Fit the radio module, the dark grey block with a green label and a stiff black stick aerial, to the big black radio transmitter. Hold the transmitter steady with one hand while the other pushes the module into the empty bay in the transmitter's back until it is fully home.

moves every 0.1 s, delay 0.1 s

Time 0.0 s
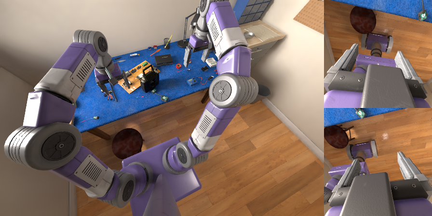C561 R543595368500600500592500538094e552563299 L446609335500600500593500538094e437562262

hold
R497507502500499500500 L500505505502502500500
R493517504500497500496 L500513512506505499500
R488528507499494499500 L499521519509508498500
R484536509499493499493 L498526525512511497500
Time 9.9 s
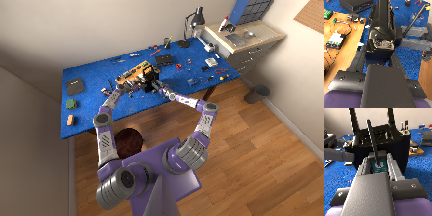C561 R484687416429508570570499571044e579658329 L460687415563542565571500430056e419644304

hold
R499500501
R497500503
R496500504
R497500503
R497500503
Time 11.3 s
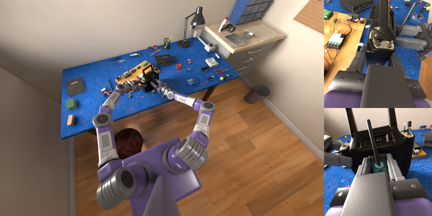C561 R481687420429508570570499571044e575659331 L460687415563542565571500430056e419644304

R500500501
R499500501
R499500501
R499500501
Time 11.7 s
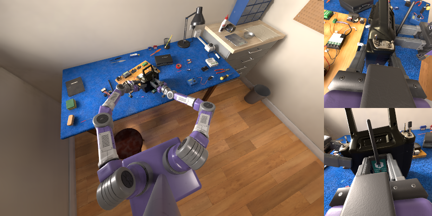C561 R480687421429508570570499571044e575659331 L460687415563542565572500430056e419644304

hold
R500499501500500501500
hold
hold
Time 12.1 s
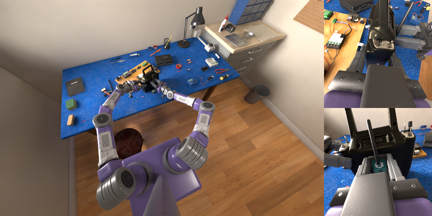C561 R480687421429508570570499571044e574659331 L460687415563542565572500430056e419644304

R501499499
R503499498
R503499497
hold
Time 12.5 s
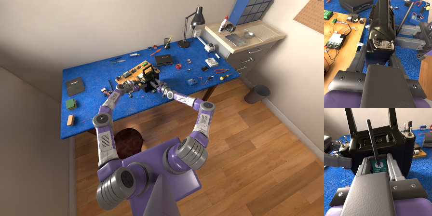C561 R480687420429508570570499571044e575659331 L461687414564542565571500430056e419644304

hold
hold
R501499499500500501520 L498500500500500500531
hold
hold
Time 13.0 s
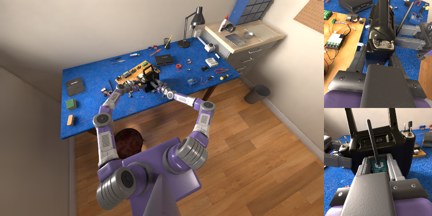C561 R480687420430508571571499571044e575658331 L461687414564542564571500429056e419644304

hold
L500500500
hold
R504500495 L498498497
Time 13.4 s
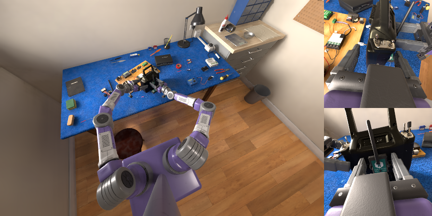C561 R481687420430508571571500571064e575659331 L460687414564542565571500430087e419644304

R511499488 L492494492
R520494480500500500527 L484489485500500500506
R527489473 L478486478
R531484469500500500530 L475484474500500500507
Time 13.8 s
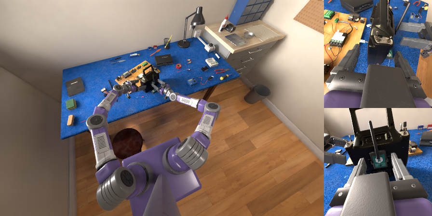C561 R487685414430508571571500571064e581656328 L455684410564542565571500430087e413641301

R531480468e534480474 L474482473
R523483475500499500500 L479486479
R511492488 L490493489
hold
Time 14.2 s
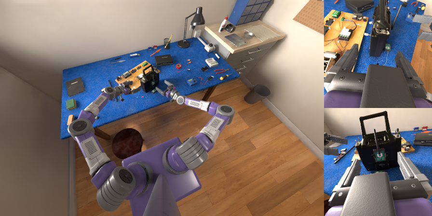C561 R498678403429508570571500571094e594647319 L446678400563542565571500430094e399634291

hold
hold
R500499500
hold
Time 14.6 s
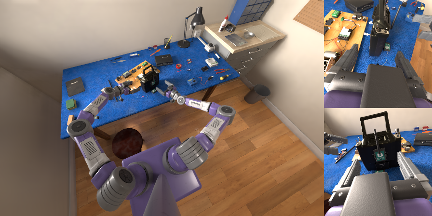C561 R498678402429508570570500571094e595648318 L446677400564542565571500430094e398634290

hold
hold
hold
hold
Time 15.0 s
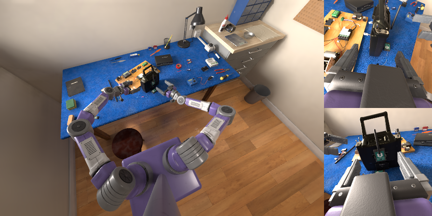C561 R498678402429508570570500571094e595648317 L446678400564542565571500430094e398634290

hold
hold
hold
hold
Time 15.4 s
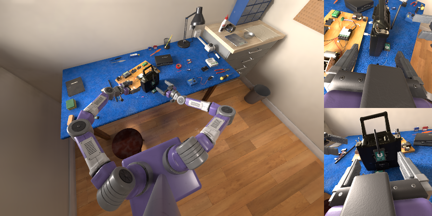C561 R498678402429508570570500571094e595648317 L446678400564542565571500430094e398634290

done
